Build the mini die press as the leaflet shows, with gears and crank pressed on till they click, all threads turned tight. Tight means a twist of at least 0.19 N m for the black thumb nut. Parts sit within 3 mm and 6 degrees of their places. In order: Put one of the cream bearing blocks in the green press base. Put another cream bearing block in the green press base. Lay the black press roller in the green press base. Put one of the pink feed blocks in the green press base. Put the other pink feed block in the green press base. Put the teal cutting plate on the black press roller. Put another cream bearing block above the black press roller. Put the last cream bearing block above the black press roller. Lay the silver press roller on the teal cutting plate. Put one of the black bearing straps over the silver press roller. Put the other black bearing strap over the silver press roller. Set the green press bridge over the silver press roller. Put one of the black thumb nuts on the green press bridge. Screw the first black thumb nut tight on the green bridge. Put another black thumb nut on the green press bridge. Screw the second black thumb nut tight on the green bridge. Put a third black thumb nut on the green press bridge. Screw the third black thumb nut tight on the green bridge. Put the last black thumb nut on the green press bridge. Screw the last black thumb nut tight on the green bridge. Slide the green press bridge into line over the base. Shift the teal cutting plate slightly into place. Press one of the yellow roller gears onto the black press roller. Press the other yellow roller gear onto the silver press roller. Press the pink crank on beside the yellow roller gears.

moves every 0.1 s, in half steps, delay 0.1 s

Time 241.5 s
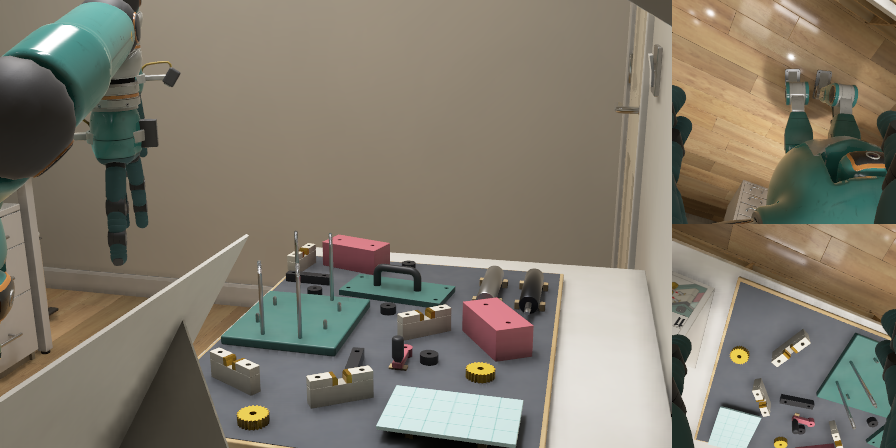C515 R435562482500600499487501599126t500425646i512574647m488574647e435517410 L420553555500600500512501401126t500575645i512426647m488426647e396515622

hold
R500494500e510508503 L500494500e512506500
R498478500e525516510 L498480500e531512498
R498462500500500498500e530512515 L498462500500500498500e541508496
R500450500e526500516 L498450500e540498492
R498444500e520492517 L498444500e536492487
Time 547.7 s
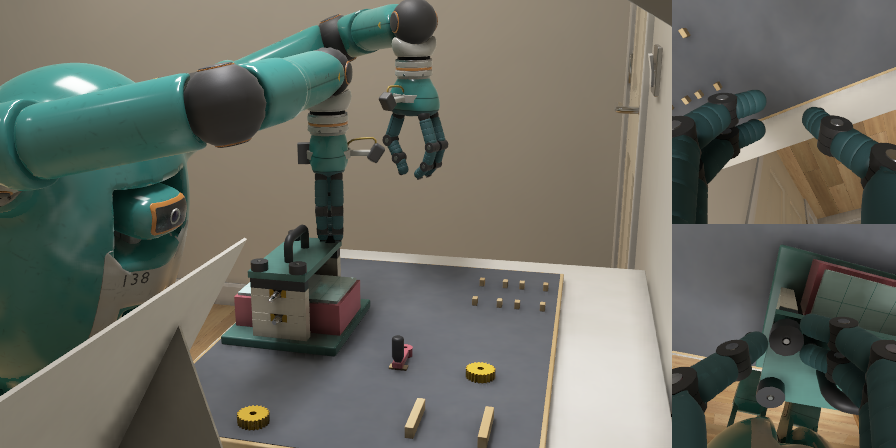C515 R495581551500600500498500400022t500480645i512519647m488519646e466524482 L529565583500600500428500570025t500522646i512480647m488479647e501516651

R500492500500434500500t500499500i500501500
R499498498500406500500e500508496
R499500498500396500500
R499500498500394500500
R497500499500392500500
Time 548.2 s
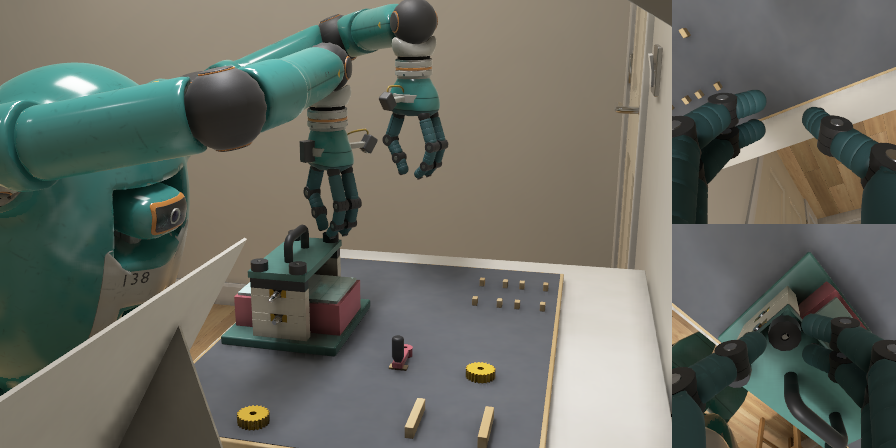C515 R495580550500600500570500429024t500479645i512520647m488520646e467527482 L529565583500600500428500570025t500522646i512480647m488479647e501516651

R497500499500394500500e500508496
R499500498500394500500
R501500497500394500500
R502500499500394500500
R502500499500394500500e500504500
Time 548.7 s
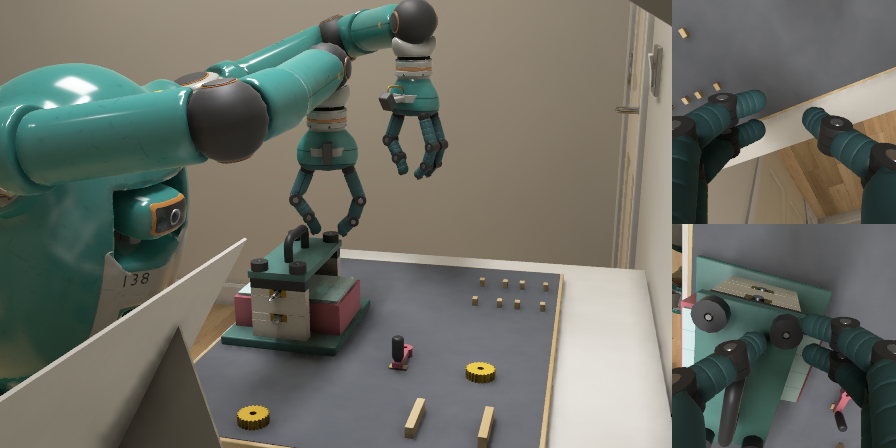C515 R495579550500600500598500519024t500479645i512520647m488520646e467530481 L529565583500600500428500570025t500522646i512480647m488479647e501517651

R500500500500394500500
R499500498500394500500
R499502498500392500500
R502500499500392500500
R503500501500394500500e500502500
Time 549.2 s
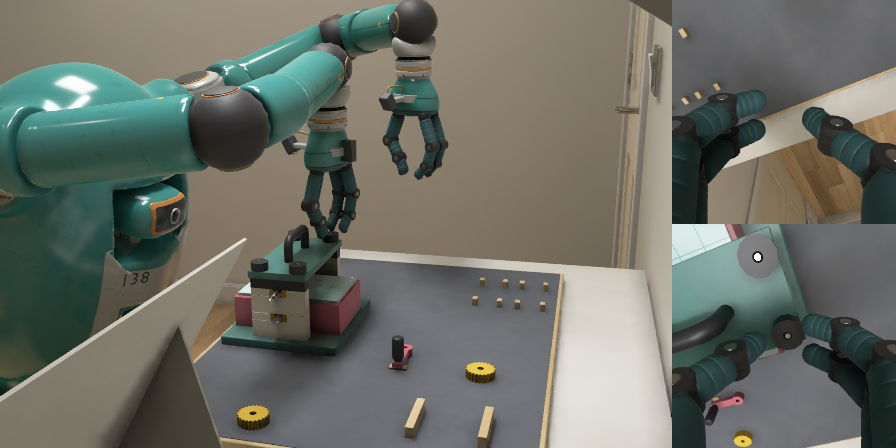C515 R495580549500600500538501593024t500479645i512520647m488520646e467532481 L529565583500600500428500570025t500522646i512480647m488479647e501516651

R503500501500394500500
R502500499500394500500
R502500499500392500500
R502500499502392499500
R501500502502394499500e500500500
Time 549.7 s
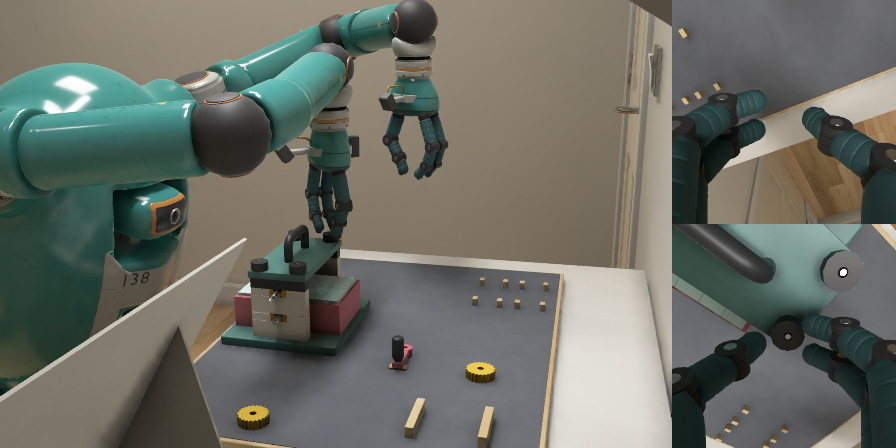C515 R495579549499600500452500588024t500479645i512520647m488520646e467533482 L529565583500600500428500570025t500522646i512480647m488479647e501516651

R501500502499394498500
R501500502499394498500
R501502502500394500500
R501500502500394500500
R501500502500392500500
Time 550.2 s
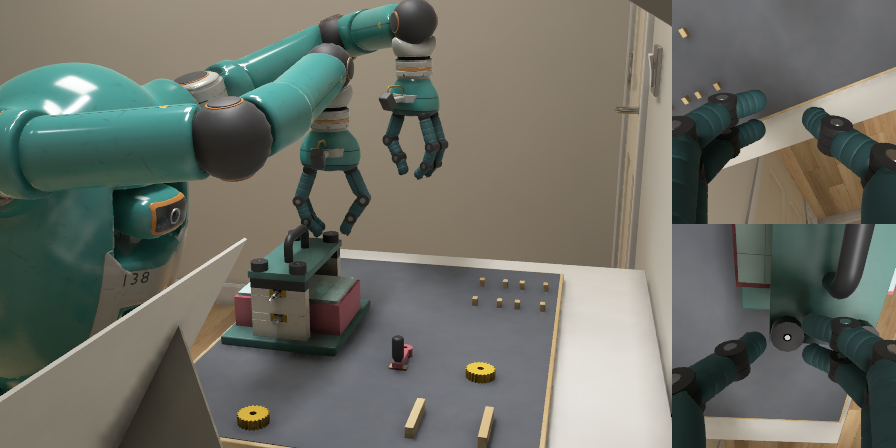C515 R495580550500600500400500500024t500479645i512520647m488520646e468535482 L529565583500600500428500570025t500522646i512480647m488479647e501516651

R499500503500392500500e500498500
R499500503500394500500
R498500501500394500500
R498500501500394500500e498496496
R497506499500418500500t500502500i500498500m500499500
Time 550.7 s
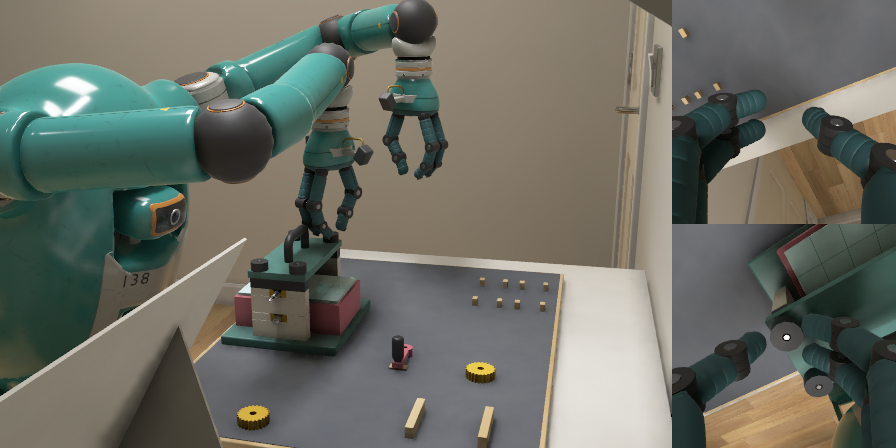C515 R495580550499600500445499417024t500479645i512520647m488520646e468535483 L529565583500600500428500570025t500522646i512480647m488479647e501517651

R497512499501460497500t500510497i500492497m500493498e503554505
R497514499t500503499i500496499m500497499e503580512
Rt500498501i500501501m500500501e501548511
R501504497498502501500t500496502i500503502
Rt500497502i500503501m500502501
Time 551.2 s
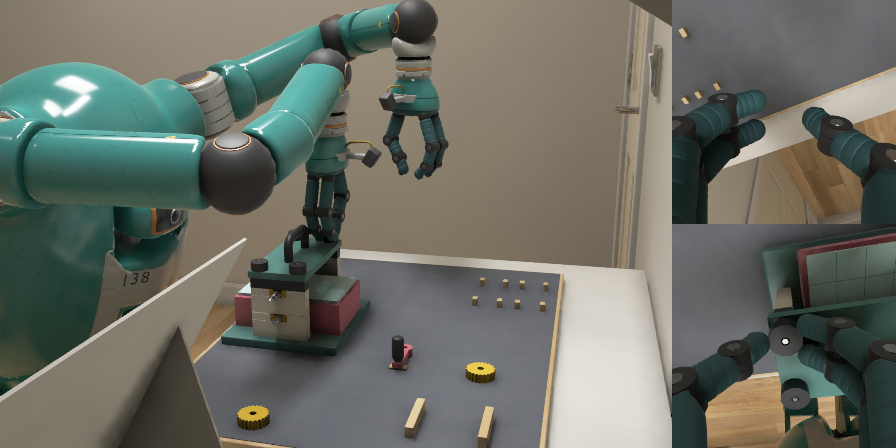C515 R495582550500600500460500408021t500480645i512518647m488518646e468545484 L529565583500600500428500570025t500522646i512480647m488479647e501516651

Rt500498500i500495500m500496500
Rm500495500
Ri500494500
Ri500494500m500500499
Rt500504499i500497499m500497499
Rt500517494i500487494m500487495
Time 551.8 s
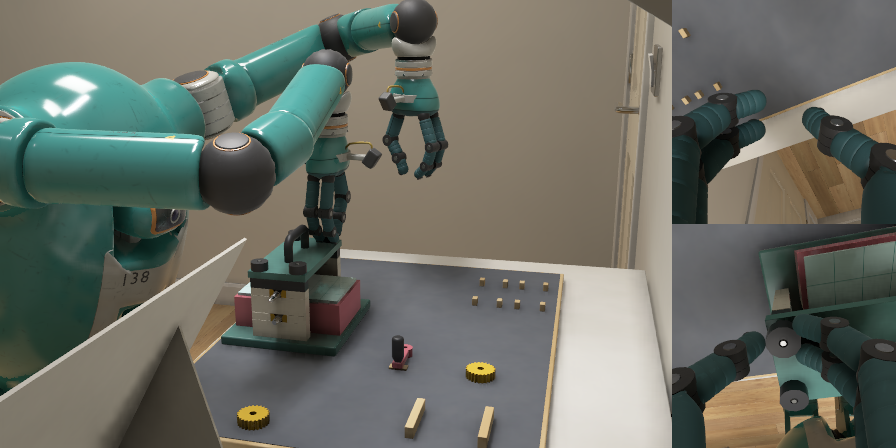C515 R495582550500600500460500408019t500478645i512514647m488516647e468545484 L529565583500600500428500570025t500522646i512480647m488479647e501516651

Rt500530485i500477487m500476489
Rt500531483i500474486m500474487
R502500504500520500500t500527486i500477489m500477490e501478497
R502498504500560500500e499440487
R503498501500590500500t500528485i500476488m500476489e496432486
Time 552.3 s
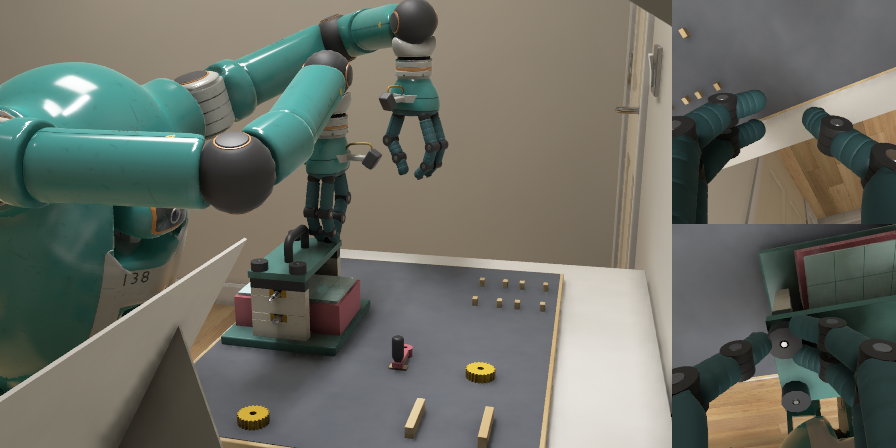C515 R495582550500600499450499413012t500483644i512512646m488513646e468540483 L529565583500600500428500570025t500522646i512480647m488479647e501516651

R503498501500602500500t500531482i500472485m500473486
R502498499502604499500t500534479i500470483m500470484e498482496
R504498498502606499500t500535477i500468481m500468482
R504498498500606500500
R504498498500604500500i500468482
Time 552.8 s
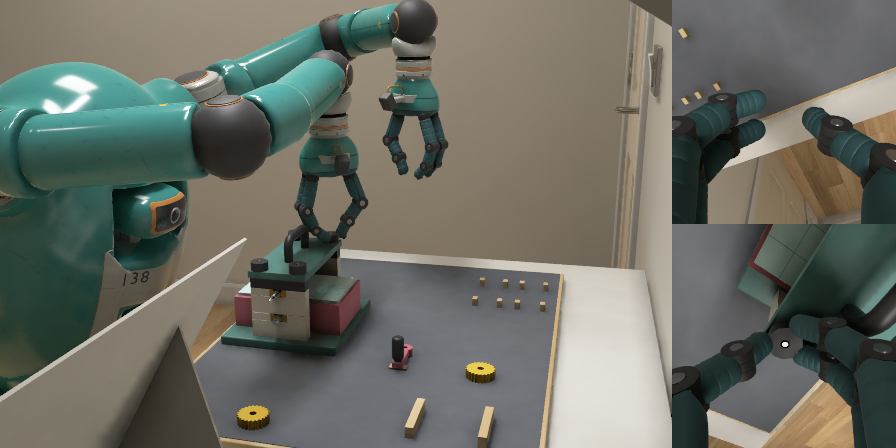C515 R495582550499600500401499489011t500484644i512512646m488513646e468534482 L529565583500600500428500570025t500522646i512480647m488479647e501516651

R504498498500604500500e498492496
R501498497500606500500
R501498497499606498500
R501498497499604498500
R501498497499604498500e498488496
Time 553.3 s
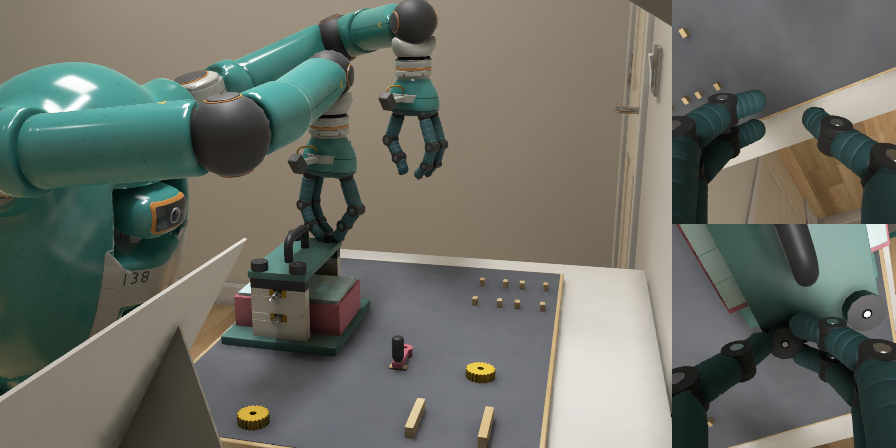C515 R495582550499600500427499568011t500484643i512512646m488513646e467533482 L529565583500600500428500570025t500522646i512480647m488479647e501516651

R501498497500604500500
R501498497500604500500
R501498497498604501500
R501498497498606501500e498486501
R501498497498604501500
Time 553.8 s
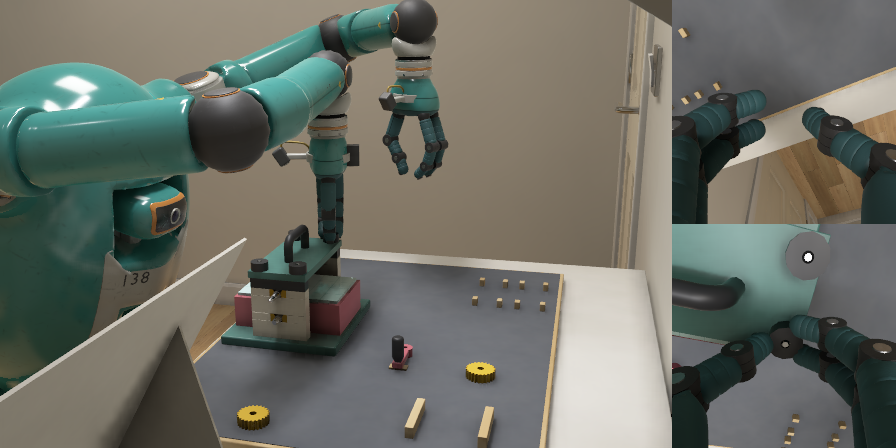C515 R495582550499600500513500599011t500484643i512512646m488513646e467532481 L529565583500600500428500570025t500522646i512480647m488479647e501516651

R499498498500604500500
R499498498500604500500
R499498498498604501500e498484501
R499498498498604501500
R499498498498582501500
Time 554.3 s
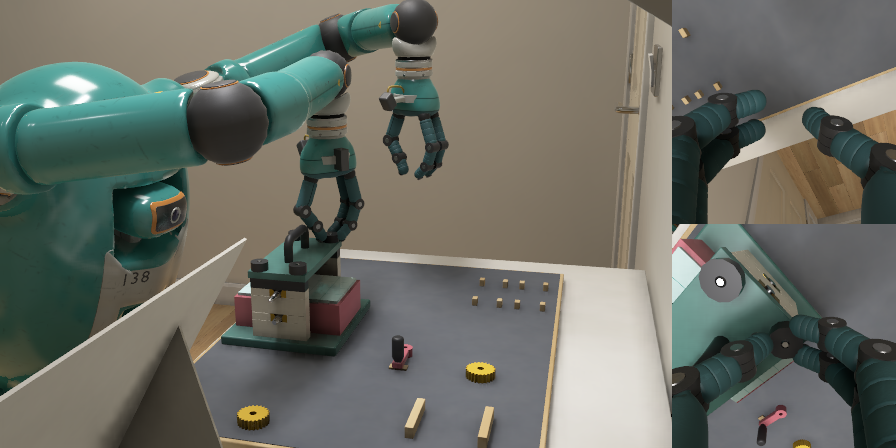C515 R494582550500600500588500547011t500484643i512512646m488513646e467529481 L529565583500600500428500570025t500522646i512480647m488479647e501516651

R499498498500540500500
hold
hold
R499496498499532503500
R499496498499558503500
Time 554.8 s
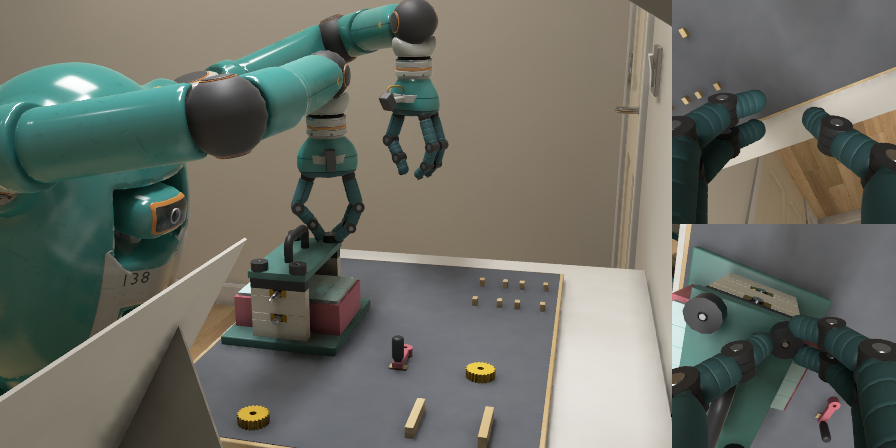C515 R494582550500600500600500509011t500484643i512511646m488513646e467528481 L529565583500600500428500570025t500522646i512480647m488479647e501516651

R499498498500546500500
Rt500534479i500469482m500467481
hold
hold
R499498498499532503500
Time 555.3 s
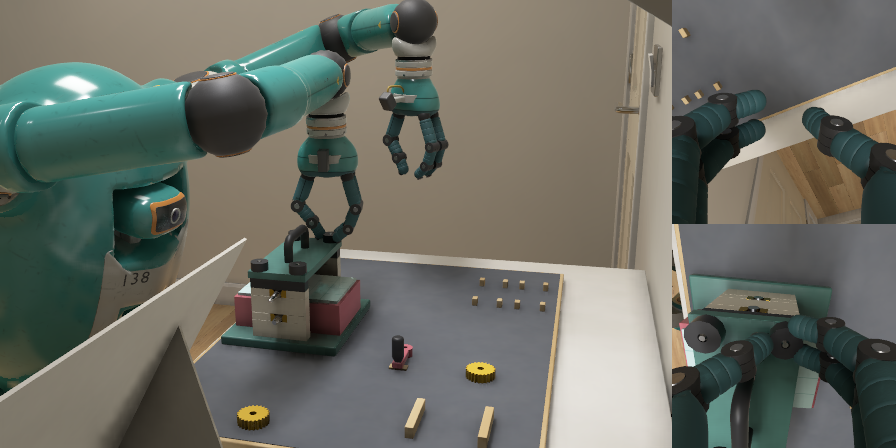C515 R495582550501600500599500484011t500484643i512511646m488513646e467527481 L529565583500600500428500570025t500522646i512480647m488479647e501516651

R499498498499558503500e499488503
R499498498498546501500
R499498498500520500500
hold
hold
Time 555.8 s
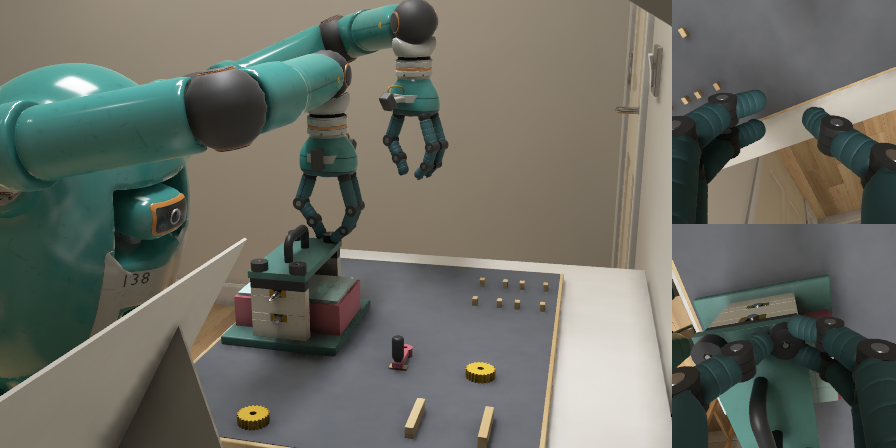C515 R495582551500600500591500458011t500484643i512511646m488514646e466526481 L529565583500600500428500570025t500522646i512480647m488479647e501516651

Rt500527485i500477488m500473486
Rt500510496i500492496m500490496
Rt500499500i500501500m500501500
Rt500498500i500502500m500501500
R498498496498502501500t500497500i500503500m500502500
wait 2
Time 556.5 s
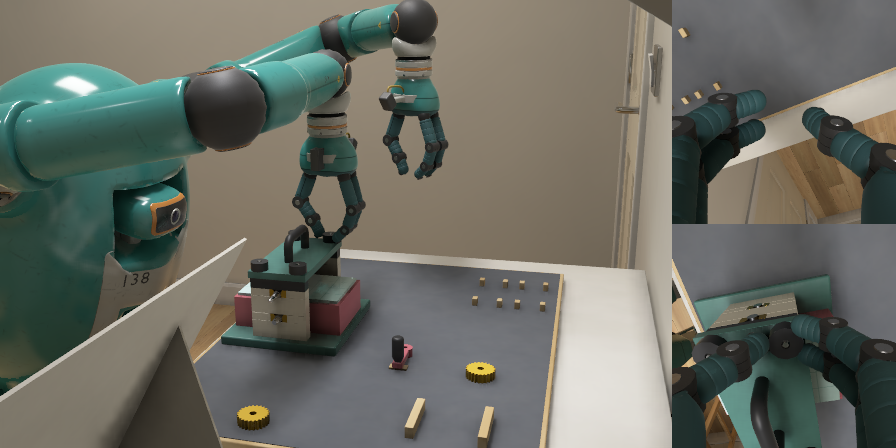C515 R495582551500600500590500457018t500481644i512514647m488517647e466526481 L529565583500600500428500570025t500522646i512480647m488479647e501516651

Rt500501500
Rt500503500
Ri500500499
hold
Rt500502499
Rt500502499i500499499
Rt500503499 L498500501500498500500
L488500503500488500500
Ri500498500 L478500506500476500500
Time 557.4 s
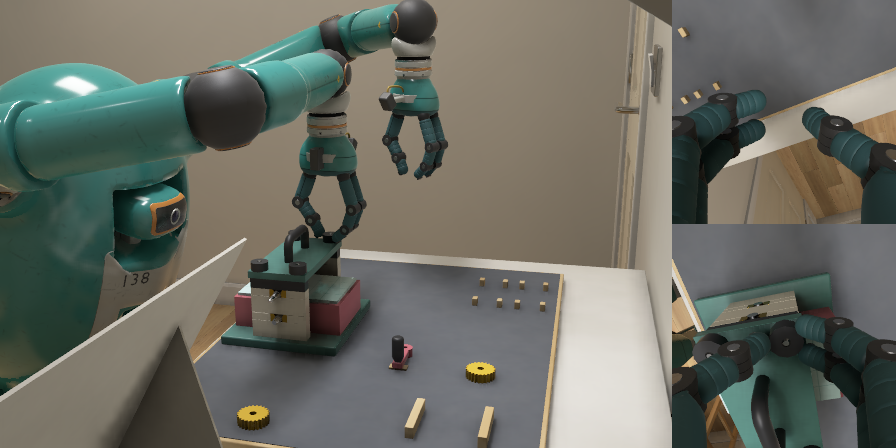C515 R494582550500600500590500456017t500482644i512516646m488517647e466526482 L528565584500600500426500567025t500522646i512480647m488479647e500516652

L471498509500468500500
L469498510500464500500
Ri500497500 L467500511500462500500
Rt500503499 L467500511500462500500
Ri500497499 L465500510501462502500
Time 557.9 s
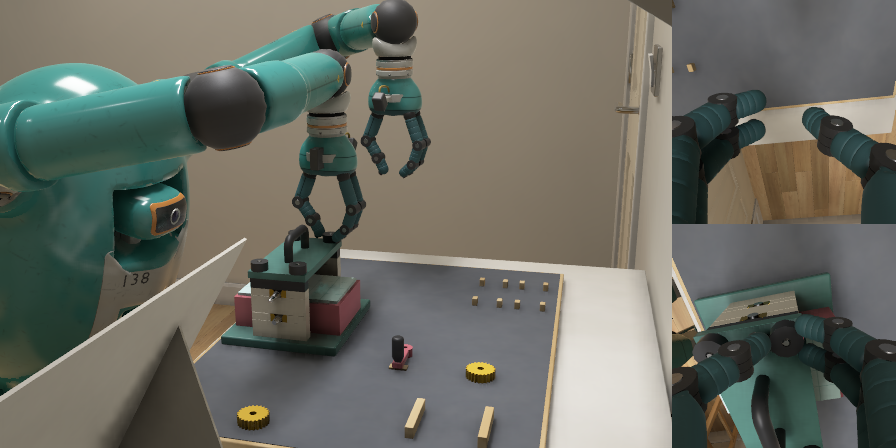C515 R494582550500600500590500457017t500482644i512515647m488518647e466526482 L520565586500600500408500540025t500522646i512480647m488479647e496516656

L465500510501462502500
Rt500504499 L467500511500462500500
Ri500497499 L469500510500464500500
L475500507500472500500
R499498498 L481500507500480500500
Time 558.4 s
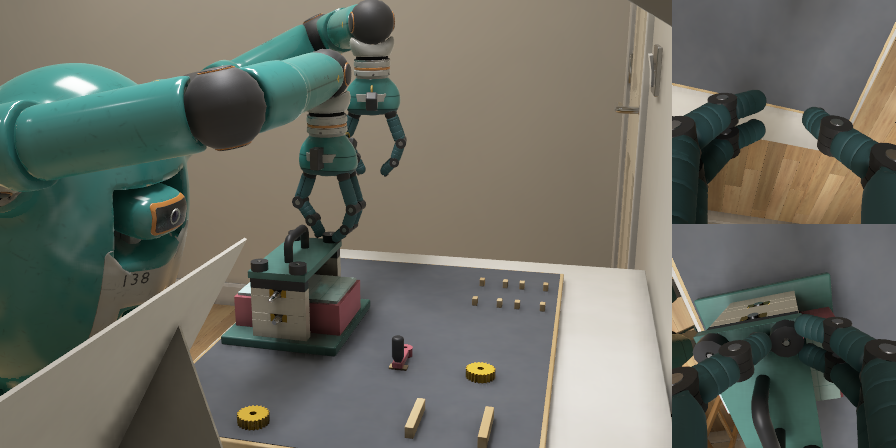C515 R494582550500600500590500457017t500483644i512515647m488518647e466526482 L511565589500600501400500508025t500522646i512480647m488479647e492516660

R499478498 L490500502500488500500
R501452497
R506428493500496500500t500501500i500498499m500501500
R512426483500492500500t500495502i500507501m500504500
R530462460498482501500t500484502i500517501m500512500
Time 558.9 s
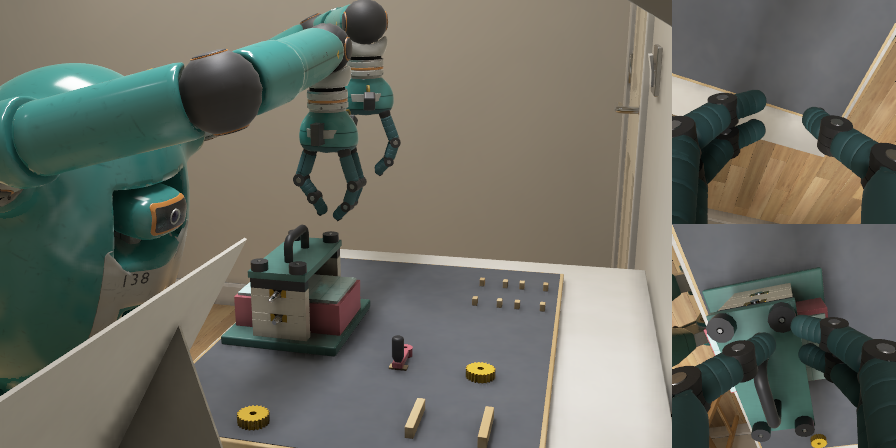C515 R495570549500600500591500458013t500485643i512513646m488518647e466521482 L510565589500600500400500503025t500522646i512480647m488479647e492516661

R548508438497472499500t500483502i500518501m500514500
R558534425496468500500t500487501i500513500e495520465
R559538422496466500500
R556538426497466499500t500497500
R556540426497466499500
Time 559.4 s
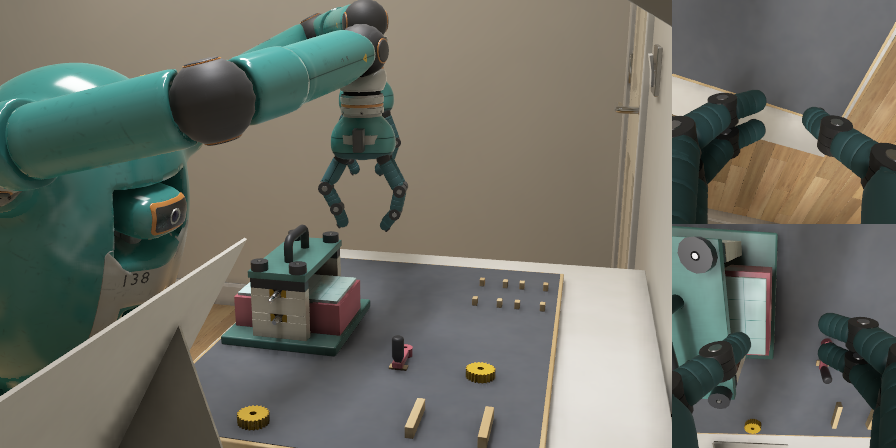C515 R510575530500600497599500487048t500467645i512532647m488532647e464525473 L510565589500600500400500503025t500522646i512480647m488479647e492516661

R556538426496466500500
R557538423496466500500
R558538425497466499500
R556538426497466497500
R556538426495466498500e503516501
